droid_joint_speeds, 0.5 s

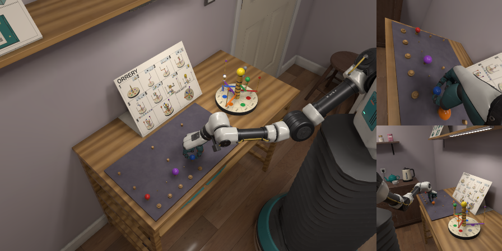R joints 43 -15 55 -17 -60 9, 667 -91 839, 0 0 -100, 100 1 0, 10, tips 15 28 124, 16 63 125, 7 44 68, -10 40 60, -21 40 55. Torso joints 353. Base. Camera 706 677 1902, -2 -67 -75, -100 2 0

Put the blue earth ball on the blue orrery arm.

[0.01, -0.01, 0.14, 0.01, -0.15, -0.05, 1.00, 0.000, 0.000, 0.000, 0.000, 0.000, 0.000, 0.000, 0.000, -0.006, 0.000, 0.001, -0.003, -0.001, 0.002, -0.004, 0.000, 0.000, 0.000, 0.000]
